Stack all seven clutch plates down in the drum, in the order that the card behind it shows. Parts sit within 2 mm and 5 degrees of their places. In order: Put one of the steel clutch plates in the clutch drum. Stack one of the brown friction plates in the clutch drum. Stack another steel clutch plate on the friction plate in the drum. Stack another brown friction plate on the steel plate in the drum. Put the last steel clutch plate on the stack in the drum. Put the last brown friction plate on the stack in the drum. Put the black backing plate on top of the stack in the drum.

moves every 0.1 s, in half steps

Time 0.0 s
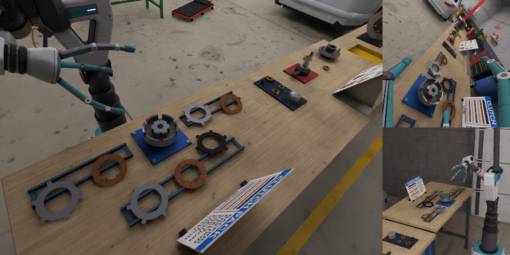C550 R456590369580544540556469423175t500404700i583548700m417548700e333618336

R502498504
B500504500
B500514500
B500527500
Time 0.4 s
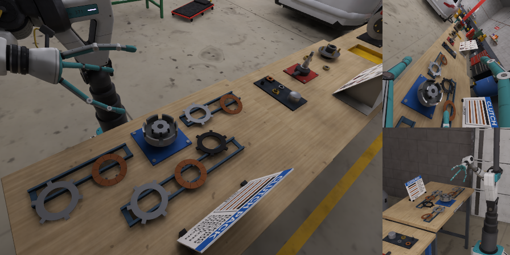C550 R458590370581543540555469423175t500404700i583548700m417548700e336618337

R510496511 B500540500
B500550501
B500557501
B500561501
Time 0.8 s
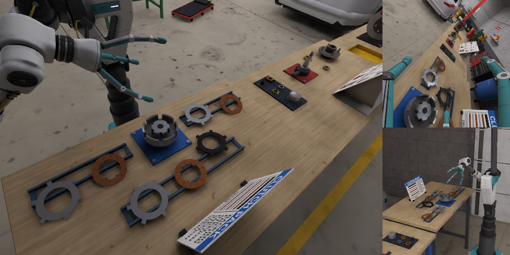C550 R478590385580544540556469423175t500404700i583548700m417548700e354617348

B500561500
B499559500
B499554501
B500546501
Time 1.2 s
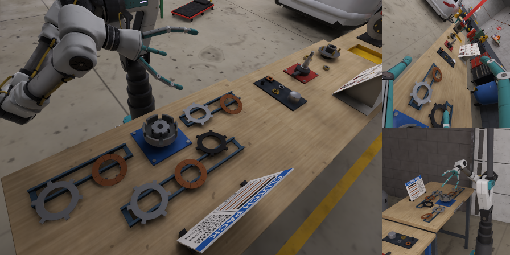C550 R499590400580544540556469423175t500404700i583548700m417548700e374618365

B500535500
B500523500
B500511500
hold
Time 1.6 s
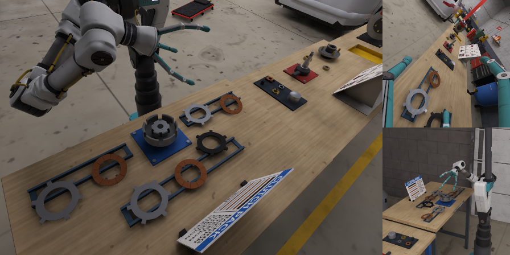C550 R506590405580544540556469423175t500404700i583548700m417548700e381618372

hold
hold
hold
hold
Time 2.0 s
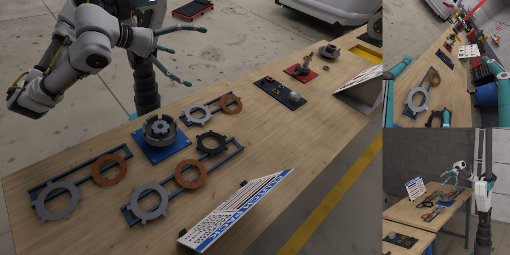C550 R504590404580543541556469423175t500404700i583548700m417548700e381618372

hold
hold
hold
hold
R509506500497504508500t500501500i499499500m501499500
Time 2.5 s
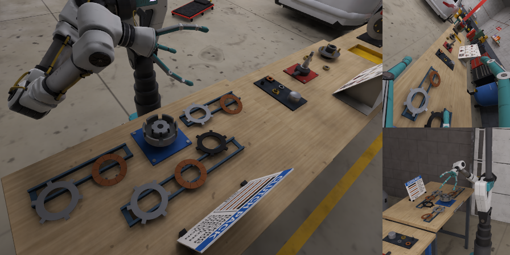C550 R505590405580544541556469423175t500404700i583548700m417548700e383618371

R518518500496508518500t500507500i494497500m506497500
R529530499493512530500t500512500i490494500m510494500
R533538499492514538500t500511500i490495500m510495500
R534542496492516540500t500511500i491495500m509495500
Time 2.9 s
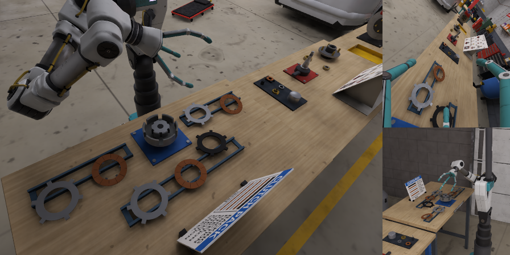C550 R509595403575556535556475421156t500416700i573542700m427542700e389612366

R534544496490518541500t500511500i491495500m509495500
R532546497490518541500t500511500i491494500m509494500
R532548497488518542500t500501500i499499500m501499500
R530550498489518544500t500513501i484491501m516491501
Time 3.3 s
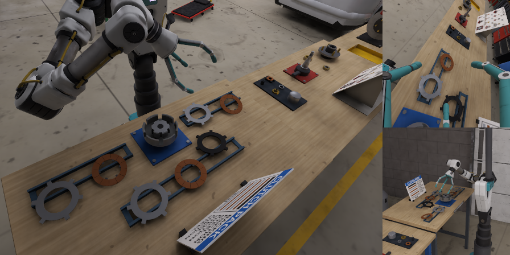C550 R513604402562574524552483417133t500428700i563536700m437536700e403604360

R529552499491518543500t500502500i499499500m501499500
R526554498491518543500t500502499i498499499m502499499
R524556499490518541500
R522558500488518542500e576462495
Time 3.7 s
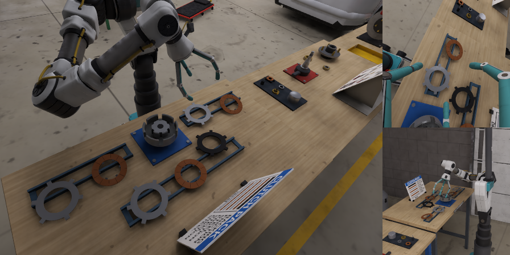C550 R517615400543589515547492412124t500431699i559534700m441534700e419598358

R521560502488518542500e571452495
R519560502490518541500e569444498
R519562502490516541500e565446500
R516564501490516541500e567450504
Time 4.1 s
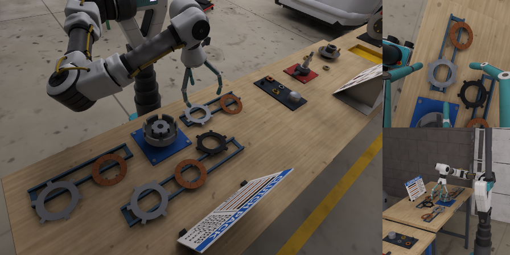C550 R519626399521598506539497408124t500431699i559534699m441534699e432590357

R515566503491516539500e567454508
R511564503493514530500e549464508
R506558504495510521500e527472504
R503540501e510484502
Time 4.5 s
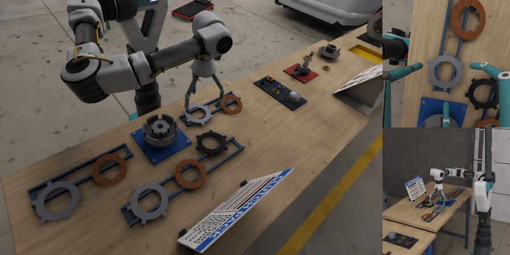C550 R520638399502600501531500405124t500431699i559534699m441534699e441583358

hold
hold
hold
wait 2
R500498504
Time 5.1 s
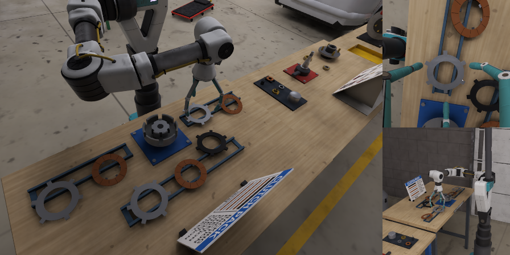C550 R519641399500600500531500405124t500431699i559534699m441534699e442582358

R501496506
hold
hold
hold
hold
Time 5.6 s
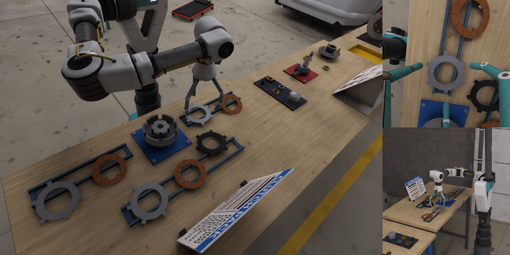C550 R520640399500600500531500405124t500431699i559534699m441534699e442582358

R500512504
R500526504
R500540504500498500500
R499544503
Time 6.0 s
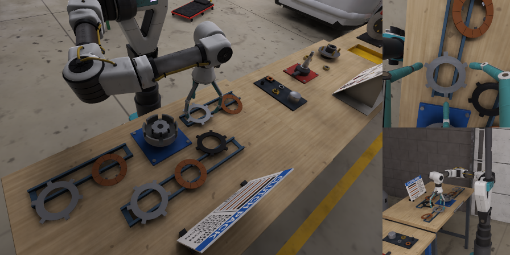C550 R520645399500600500531500405124t500431699i559534699m441534699e442584359

R500540504
R500530504
R502516504
hold
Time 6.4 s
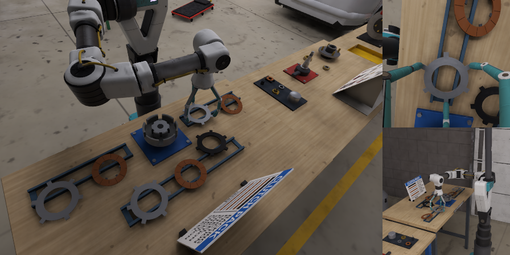C550 R520650400500600500532500405124t500431699i559534699m441534699e441586359

hold
Rt500501500i495497500m505497500
Ri499500500
Rm506497500
Rm506497500
Rt500506501i492495501m508496501
Rt500509501i488493501m511494502
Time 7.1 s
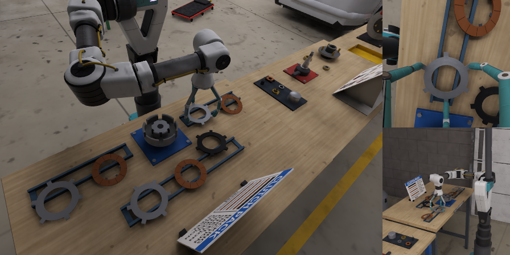C550 R520650400500600500532500405118t500433700i556532699m444532699e441586359

Rt500509500m512493501
Rt500508500i490494500m513493500
Rt500507500i488493500m515492500
Rt500508500i486493500m516491500
Rt500509500i485492500m518490500
Rt500511500i483491500m520489500
R499500503t500512500i481490500m521488500
R499482503501500502500t500513500i480489499m523487499
R498458501t500515500i478488499m524486499
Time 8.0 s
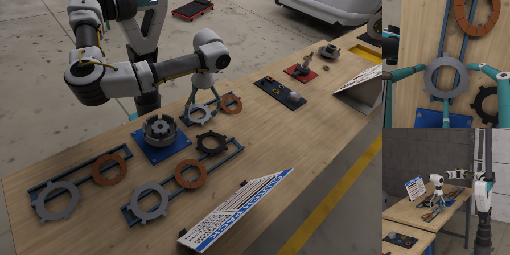C550 R519649400500600500532500405114t500437699i555531700m444532699e441586359

R490420494500504500500t500516500i477487499m526486499
R480396483500508500500t500517500i475486499m527485499e476432488
R456396462500510500500t500519499i473485498m529484498e446422483
R437412443500512500500t500520500i472484498m530483498e418434481
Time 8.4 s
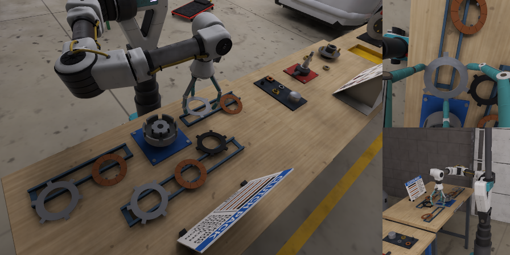C550 R516635396500600500528500404114t500437699i555531700m444532699e438577357

R417444426500514500500e392462482
R408468417500514500500
R403486413501514502500
R402494411499514503500
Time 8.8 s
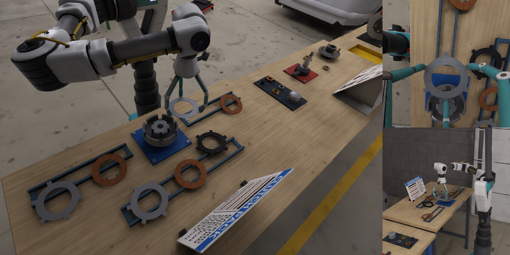C550 R502628383501600500521500402114t500437699i555531700m444532699e419572354

R405502412498512501500
R411510418498510501500
R432520438500508500500
R458528463
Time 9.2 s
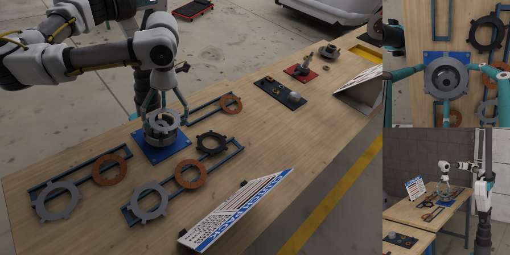C550 R486630368500600500514500401114t500437699i555531700m444532699e400574355

R483524484
hold
hold
R499498503498500501500
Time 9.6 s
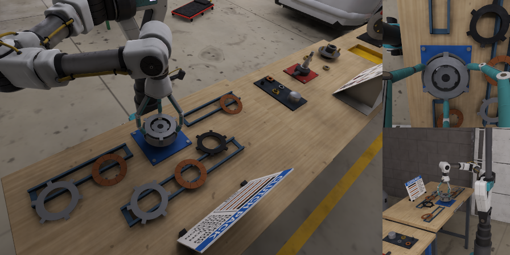C550 R484633366500600500513500401114t500437699i555531700m444532699e397575356

hold
hold
R502500504498502501500
R500504504
R500508504500502500500
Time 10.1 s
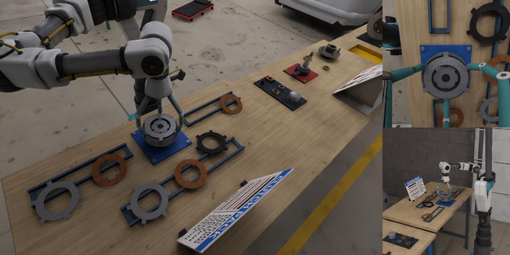C550 R484634366500600500512500401114t500437699i555531700m444532699e397575356

R499510503
R499516503
R501522502
R502526504
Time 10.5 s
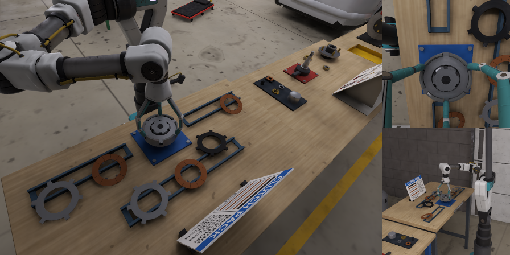C550 R484637366500600500512500401114t500437699i555531700m444532699e397577356

R500526504
R499520503
R499512503
hold
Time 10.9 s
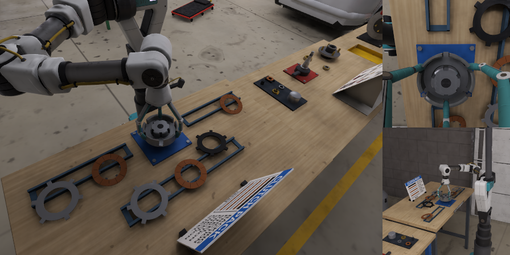C550 R484641366500600500512500401114t500437699i555531700m444532699e396578356

R502500504
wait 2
Rt500517500i475486499m527484499
Rt500507501i487493501m514492501
R499496503t500496500i501502500m500500501
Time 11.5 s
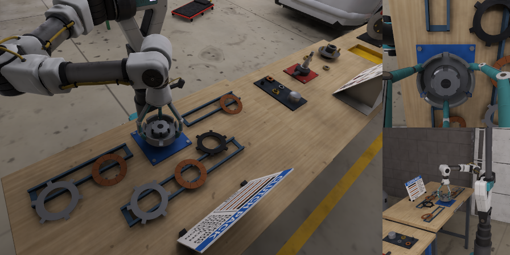C550 R484641366500600500512500401114t500437700i555531700m444532700e396579356

Rt500492500i506505500m494504500
Rt500491500i508506500m493505500
Rt500495500i506504499m493504499
Rt500499500i502501500m499501500
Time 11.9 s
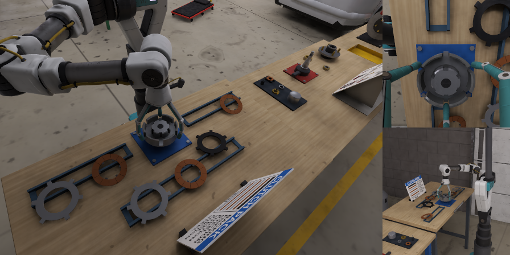C550 R484641366500600500512500401131t500429700i562536700m437536700e396578356

hold
R502484504i499499500
R502460504
R512436492500502500500t500505500i496498500m504497500
R526424471500506500500t500511500i492496500m509495500
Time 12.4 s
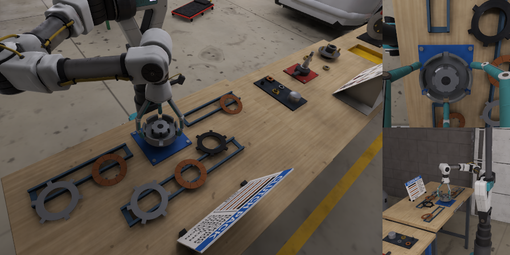C550 R484636366500600500512500401127t500430700i560535700m439535700e397577356

R545432443500512500500t500512500i490494500m510494500
R563456421500520500500t500502500i498498500m502499500e554474492
R573476406498526501500t500509500i489493500m511493500
R577490400498530501500t500503500i497498500m503498500
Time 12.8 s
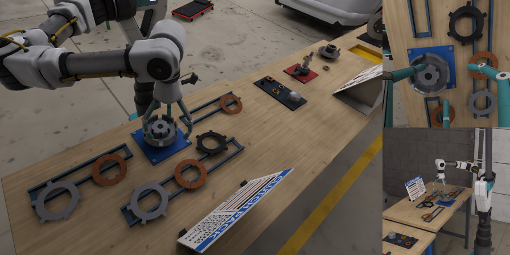C550 R493627353500600501502501400106t500441700i551529700m449530700e407572355

R578500399497532499500t500508500i490494500m510494500
R577510400497534499500t500498500i503502500m497502500
R571530410497534499500
R560560424497530499500
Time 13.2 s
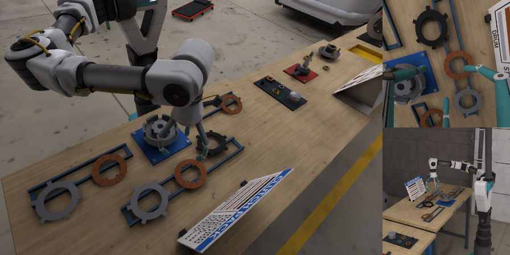C550 R506629336499600501483501402099t500444700i548528700m452528700e421571355

R542576447497524499500
R523576470497516499500
R510556488497510499500
R504530498
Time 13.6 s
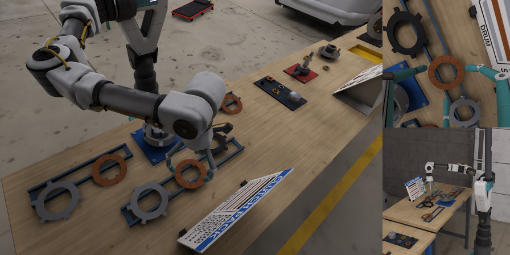C550 R512640329499600501472500404102t500443700i550529700m450529700e427576355

hold
hold
hold
R500508504499500498500
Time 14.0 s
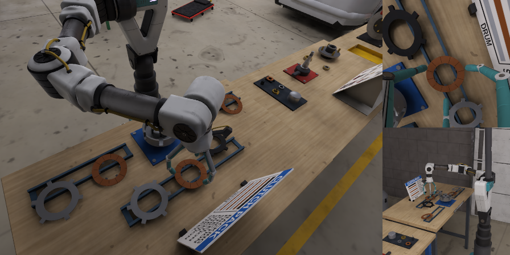C550 R512643329500600500471500404102t500443700i550529700m450529700e427577355

R499520507
R499528507
R499532507
R500526504
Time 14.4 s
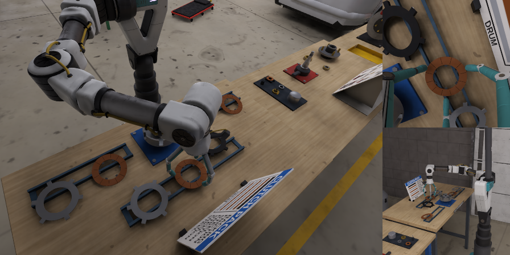C550 R512648329500600500471500404102t500443700i550529700m450529700e426579355

R500520504
hold
hold
Ri498499500
Ri496498500
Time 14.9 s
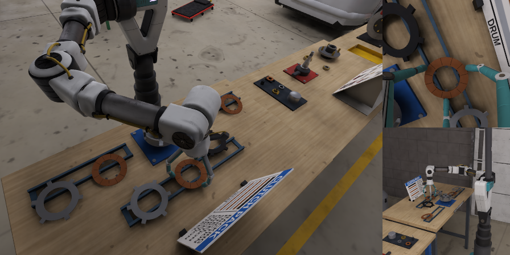C550 R512650329500600500471500404102t500443700i549528700m450529700e426580355

Rt500501500i499499500m501499500
Rt500508500i491495500m510494500
hold
Rt500508500i491495500m510494500
Rt500508499i490494499m510494499
Rt500508499i488494499m512493499
Rt500509499i487493499m513493499
Rt500510499i485492499m515492499
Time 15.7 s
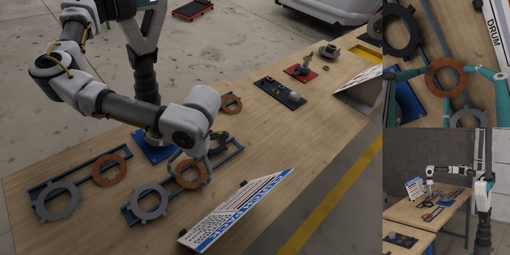C550 R512649329500600499471500404092t500449699i546526699m454526699e426580355

Rt500511499i484491498m516491498
R499492503t500512499i482490498m518490498
R499474503502498499500t500514499i481489498m520489498
R496442506502494499500t500515498i479488497m521488497
R492406515500488500500t500516498i477487497m523487497
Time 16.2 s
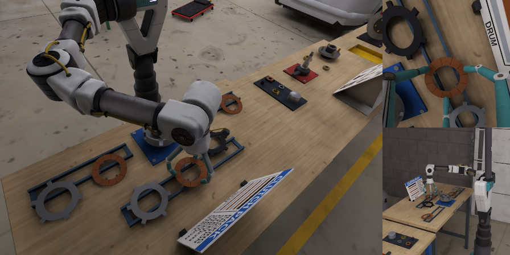C550 R511644329501600500473500404092t500449699i546526699m454527699e426579355

R479392533500480500500t500517498i476486497m524486497
R461400556500476500500t500519498i474485496m526485496
R443424577500472500500t500520498i473485496m527484496
R430454595500470500500i472484495m528484495
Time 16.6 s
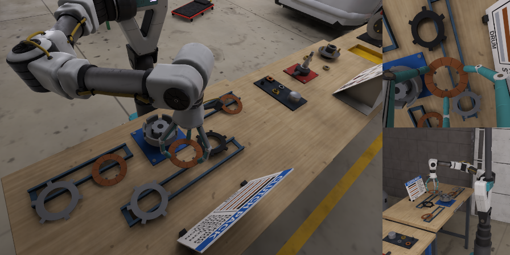C550 R505629339501600500487500401091t500449699i546526700m454527699e419572354

R422480603501468502500
R420492606501468502500
R422500607501470502500
R424506606501474502500e423506508
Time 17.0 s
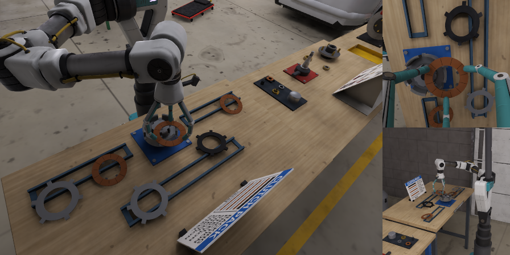C550 R493628354501600499503499400091t500449699i546526700m454527699e405573355

R436516589501480502500
R455528561
R477530534504494503500
hold
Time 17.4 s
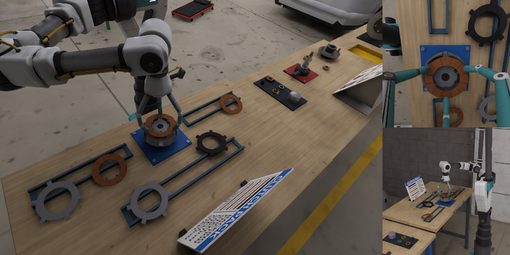C550 R484633366500600500512500401091t500449699i546526700m454527699e397574356

hold
hold
hold
R499500503
R499504503
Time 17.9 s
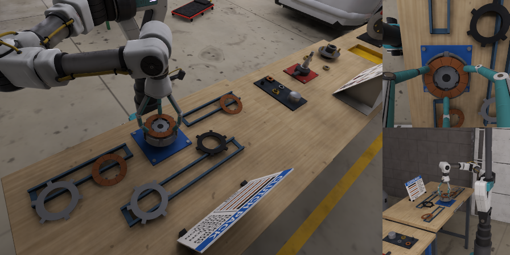C550 R484633366500600501512501401091t500449699i546526700m454527699e397575356

R499508503
R501510502
R501514502
R502520504497500499500
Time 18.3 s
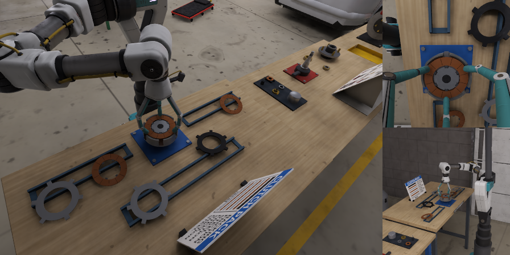C550 R484635366500600501512501401091t500449699i546526700m454527699e397576356

R500524504
R500524504
R499518503
R501512502
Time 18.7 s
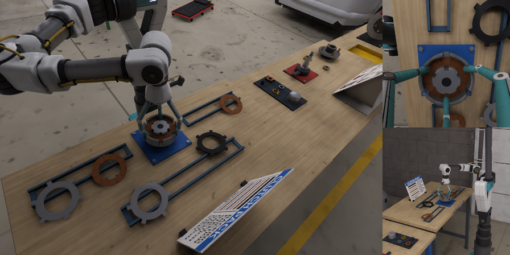C550 R484640366500600500512500401091t500449699i546526700m454527699e396578356

hold
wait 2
Rt500518498i475486496m525485496
R500496504t500508500i486492499m514492499
Rt500497500i499500500m501499500
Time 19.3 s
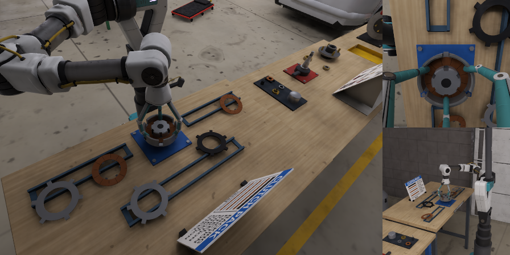C550 R484640366500600499512499401092t500449699i546526700m454527699e396578356

Rt500493501i504503500m496502500
Rt500493500i505503500
R501498502t500494500i505503500m496503500
R501498502t500498500i502501500
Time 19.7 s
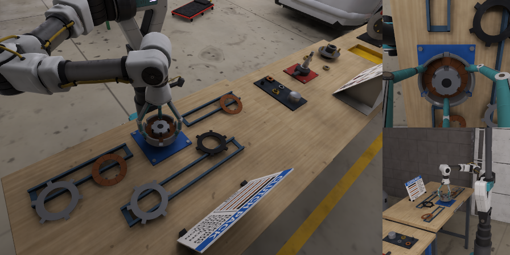C550 R484640366500600500512500401103t500442699i550529700m451528699e396578356

Rt500501500
R501478502
R501446502i499500500
R500424482500502500500t500494500i505503500m495503500
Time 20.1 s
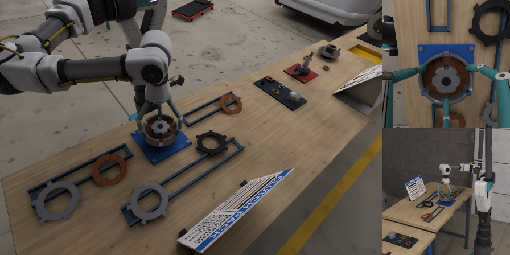C550 R484637366500600500512500401103t500443699i550529700m450529699e397577356

R498426447500504500500t500489500i509505500m491505500
R497446411500508500500
R494470388500512500500
R495486377500514500500
